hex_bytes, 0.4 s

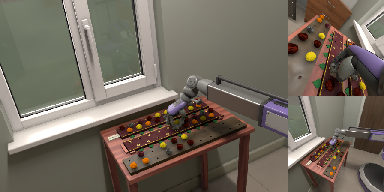R 68 761 1132, 0 100 0, -99 0 -17, 19, tips 15 30 121, 25 63 123, 6 63 123, -8 29 64, -17 31 57. Camera 804, -5 46 89, 99 12 0

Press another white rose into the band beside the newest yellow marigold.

80480385D800800800F46800800800800800800800800800800800800800800800
